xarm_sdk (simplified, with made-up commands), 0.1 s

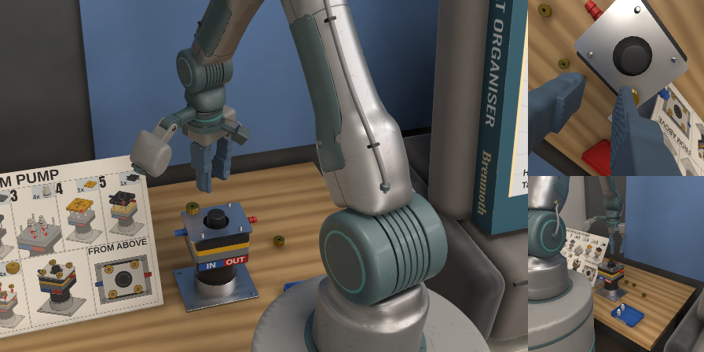R 497 137 236, 1 -1 -100, -58 82 -1, 31. Base. Camera -619 366 1086, 77 -24 -59, -26 -96 5
arm.set_servo_cartesian([496.7, 136.6, 236.0, -179.2, 0.0, -144.7])
arm.set_gripper_position(291)
base.move(0.0, 0.0, 0.0)

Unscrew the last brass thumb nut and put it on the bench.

arm.set_servo_cartesian([490.2, 170.1, 227.4, -179.7, 0.3, -150.5])
base.move(-0.2, 0.1, 0.0)
